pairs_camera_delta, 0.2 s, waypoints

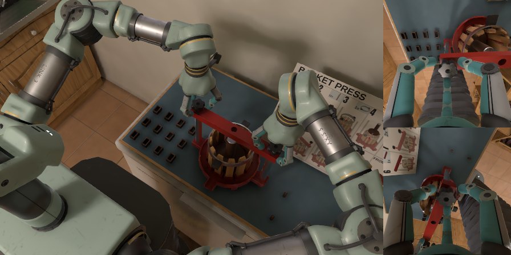R 220 55 807, 3 53 85, -70 61 -36, 52, tips 0 -34 146, 29 17 147, -30 17 147. L 17 -67 886, 3 52 85, 99 10 -9, 49, tips 0 33 147, 28 -16 147, -29 -16 147. Base. Camera 990, -3 -52 -85

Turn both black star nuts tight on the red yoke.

R: position x=+0 y=-1 z=-1 rotation rx=-1.0 ry=-20.5 rz=-33.2 grip=+1 thumb thumb_x=+0 thumb_y=+0 thumb_z=+0 index index_x=+0 index_y=+0 index_z=-1 middle middle_x=+0 middle_y=+0 middle_z=+0 | L: position x=+0 y=+0 z=-1 rotation rx=-1.0 ry=-20.5 rz=-33.1 grip=+1 thumb thumb_x=+0 thumb_y=+0 thumb_z=+0 index index_x=+0 index_y=-1 index_z=+0 middle middle_x=+0 middle_y=+0 middle_z=+0 | base forward=+0 left=+0 turn_left=+0.0
